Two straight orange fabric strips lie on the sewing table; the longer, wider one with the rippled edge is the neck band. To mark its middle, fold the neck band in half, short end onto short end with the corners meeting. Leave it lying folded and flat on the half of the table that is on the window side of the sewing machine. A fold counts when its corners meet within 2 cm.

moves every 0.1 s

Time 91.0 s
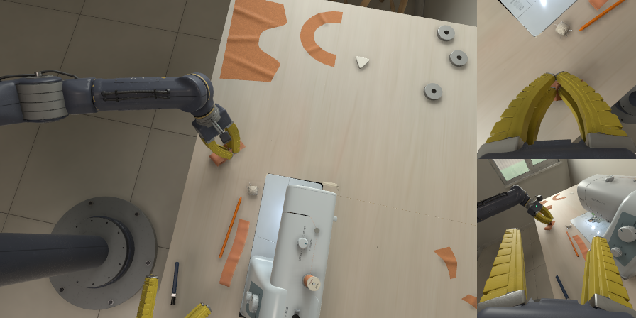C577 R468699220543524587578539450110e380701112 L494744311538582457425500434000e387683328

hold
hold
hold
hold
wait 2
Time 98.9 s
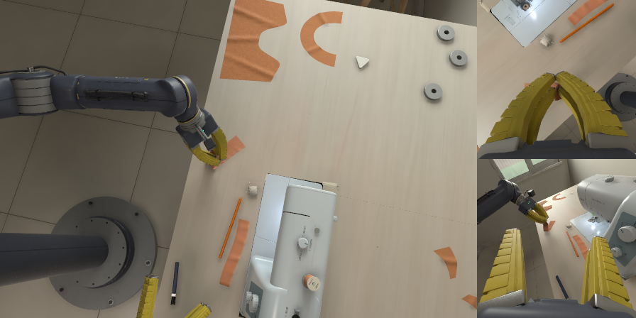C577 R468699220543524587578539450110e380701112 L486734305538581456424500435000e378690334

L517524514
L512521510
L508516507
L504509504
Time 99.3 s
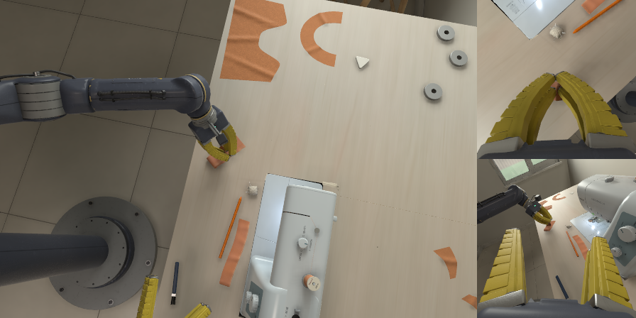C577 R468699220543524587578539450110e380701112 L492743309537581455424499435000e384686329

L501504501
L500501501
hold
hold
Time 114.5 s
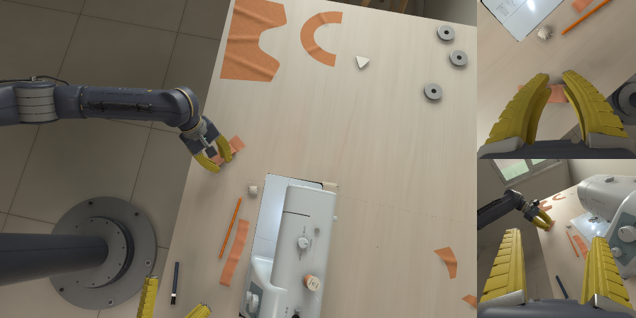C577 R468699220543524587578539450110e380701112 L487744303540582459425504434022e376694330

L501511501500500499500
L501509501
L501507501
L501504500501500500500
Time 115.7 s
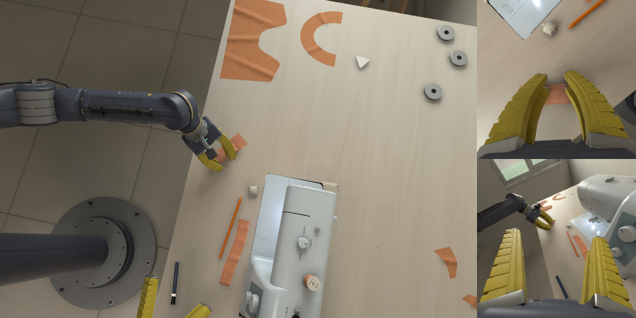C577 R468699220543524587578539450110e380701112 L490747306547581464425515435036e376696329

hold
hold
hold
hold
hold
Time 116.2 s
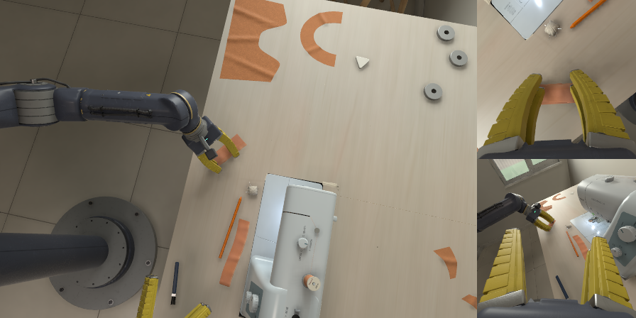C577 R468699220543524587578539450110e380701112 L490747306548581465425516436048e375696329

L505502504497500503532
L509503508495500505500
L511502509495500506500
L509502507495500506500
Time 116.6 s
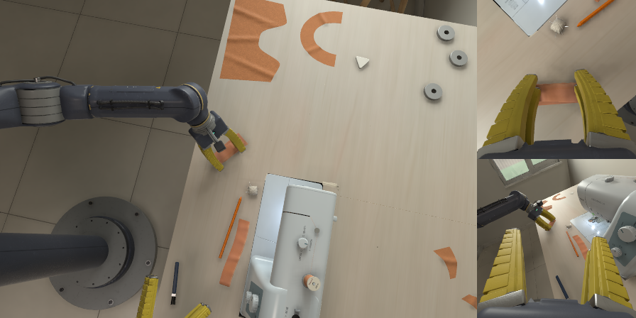C577 R468698220543524587578539450110e380701112 L493748309542581460424507435070e382690327

L506502504496500504500
L502502502498500503500
L501502501498499503500
L501502501498499503500
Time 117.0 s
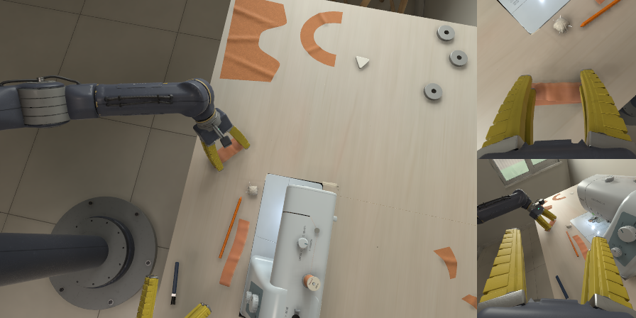C577 R468699220543524587578539450110e380701112 L494749310538581456425499434081e388684324

hold
hold
hold
hold
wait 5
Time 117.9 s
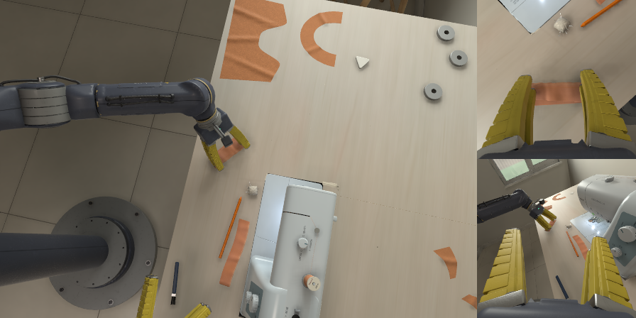C577 R468699220543524587578539450110e380701112 L494749310538582456425499434081e389682324

L501501504500498500500
L502501510500495500500
L503501517499491500500
L505501522499488500500
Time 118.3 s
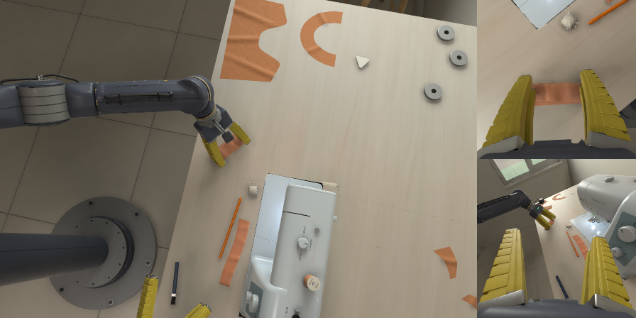C577 R468699220543524587578539450110e380701112 L495749314541581459429499429081e388683325

L506501526500486500500
L506501528500486501500
L505501528500486500500
L506501528500485500500
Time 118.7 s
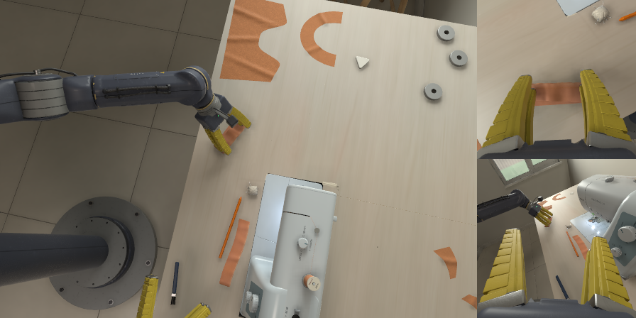C577 R468699220543524587578539450110e380701112 L498749325548582467445499416081e386683329

L506501528500485500500
L506501526500486500500
L504501522500488500500
L503501517500491500500
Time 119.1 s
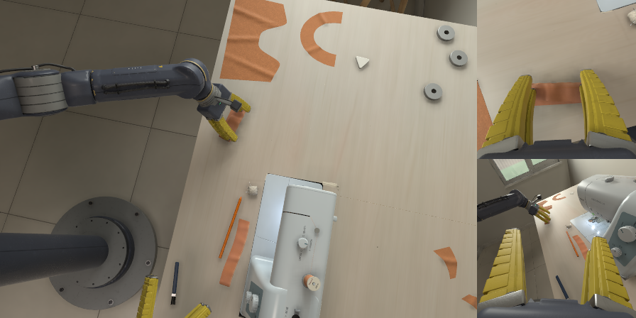C577 R468699220543524587578539450110e380701112 L500749336553582478463499407081e386682331

L502501510500495500500
L501501504500497500500
hold
hold
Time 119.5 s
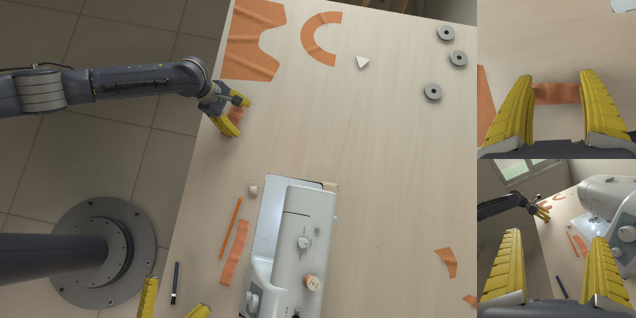C577 R468699220543524587578539450110e380701112 L500749339555582481468499405081e386682332

L500496500
L499490500e496499509
L498482500
L496477501
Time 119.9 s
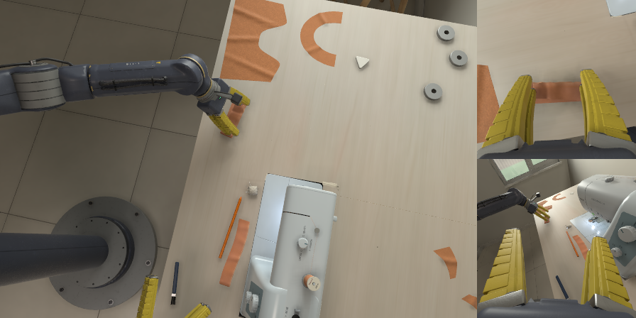C577 R468699220543524587578539450110e380701112 L500745339555582481468500405081e384682335

L495479501
L494484503
L496492502
L498497501
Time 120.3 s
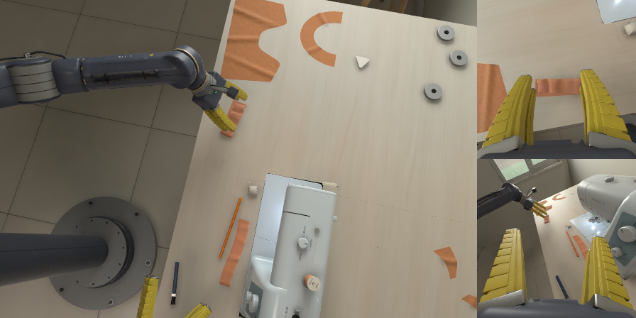C577 R468699220543524587578539450110e380701112 L497738340555582481468500405081e380683340

hold
hold
hold
L496493501500502500500
L492486502500503500500e492505507
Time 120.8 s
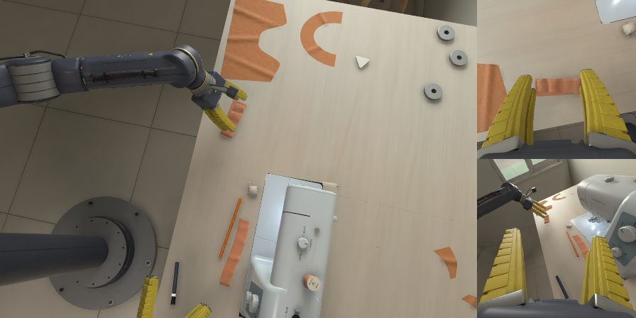C577 R468699220543524587578539450110e380701112 L497737340554582480467499406081e379683340

L485478505500504500500e488515500
L479474506500505500500e487523492
L475471509500506500500e488523487
L473472510500506500500e492520484
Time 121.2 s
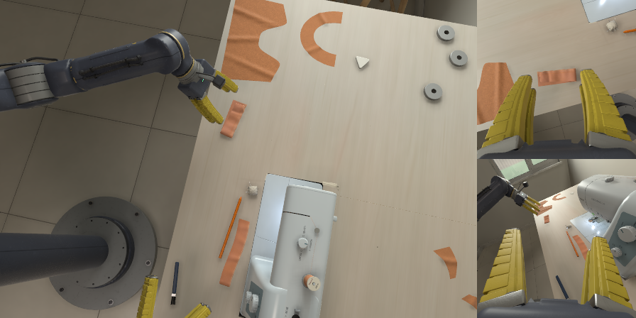C577 R468698220543524587578539450110e380701112 L488726342553581476460500408081e374692338

L476477509501505500500e496515485
L482483507501504501500e500509486
L490490504e502504491
L496496501e501501496
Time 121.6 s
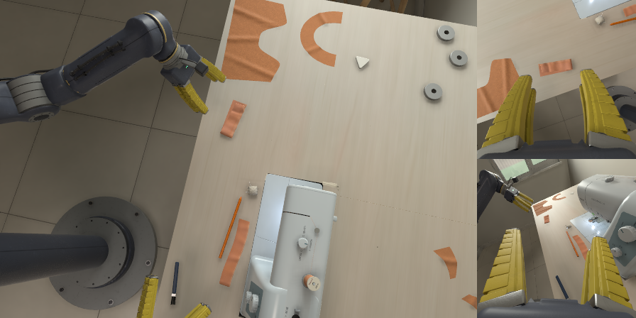C577 R468699220543524587578539450110e380701112 L480718345552581474455500411081e372696333

hold
hold
hold
hold
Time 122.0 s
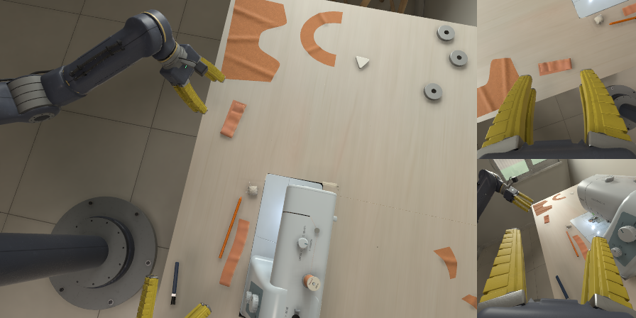C577 R468699220543524587578539450110e380701112 L480718345552582474455500411081e373696333

hold
hold
hold
hold
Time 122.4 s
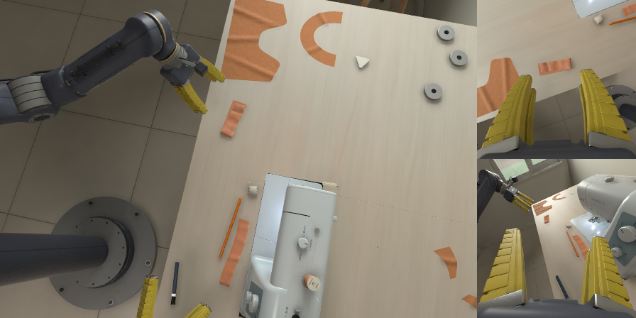C577 R468699220543524587578539450110e380701112 L480718345551582474455500411081e373696333

done
